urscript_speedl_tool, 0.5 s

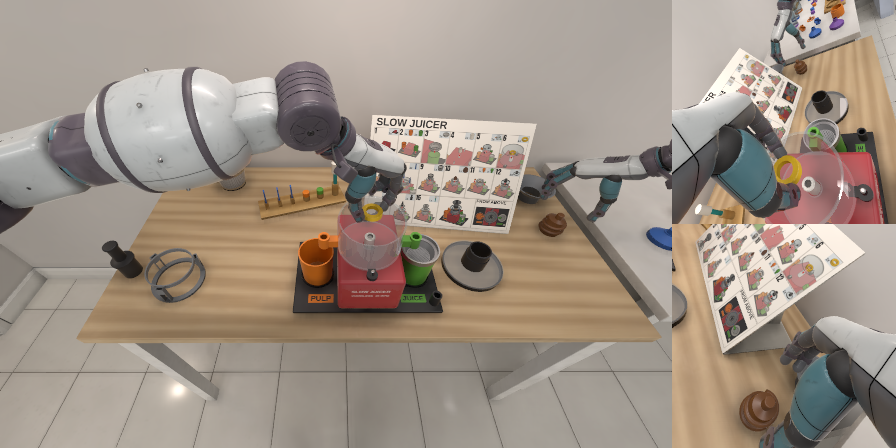R 627 536 557, -2 100 0, -64 -1 77, 95, tips 21 0 153, 34 115 155, 9 116 155. L 72 398 400, 0 100 0, -86 0 -50, 22, tips 22 -28 153, 22 -85 155, 9 -55 82. Base. Head 0 48. Camera 642, 0 74 67, 100 0 0

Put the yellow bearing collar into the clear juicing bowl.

speedl(in_tool([0.000, 0.000, 0.000, 0.00, 0.00, 0.00]), a=5) # right
rq_move(51) # right
set_thumb([0.000, 0.000, 0.000]) # right
set_index([0.000, 0.000, 0.000]) # right
set_middle([0.000, 0.000, 0.000]) # right
speedl(in_tool([0.001, -0.001, 0.051, 0.00, 0.00, 0.00]), a=5) # left
rq_move(241) # left
set_thumb([0.000, 0.000, 0.000]) # left
set_index([0.000, 0.000, 0.000]) # left
set_middle([0.000, 0.000, 0.000]) # left
set_base([0.000, 0.000, 0.000])
set_head([0.00, 0.00])
